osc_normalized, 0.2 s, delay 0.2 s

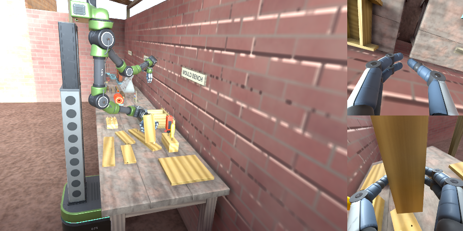R 383 -303 169, -9 -96 -27, -98 13 -14, 68, tips 0 -41 145, 12 44 146, -12 44 146. L 586 594 333, 0 -1 -100, -18 98 -1, 9, tips 0 13 145, 12 -12 147, -12 -12 146. Base. Camera 13 -1671 745, 35 88 -31, 94 -34 8

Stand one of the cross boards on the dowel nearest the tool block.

[0.028, 0.066, 0.017, -0.069, 0.021, 0.104, 0.16, 0.000, 0.000, 0.000, 0.000, 0.000, 0.000, 0.000, 0.000, 0.000, 0.000, 0.000, 0.000, 0.000, 0.000, 0.000, 0.85, 0.000, 0.000, 0.000, 0.000, 0.000, 0.000, 0.000, 0.000, 0.000, 0.000, 0.000, 0.000]
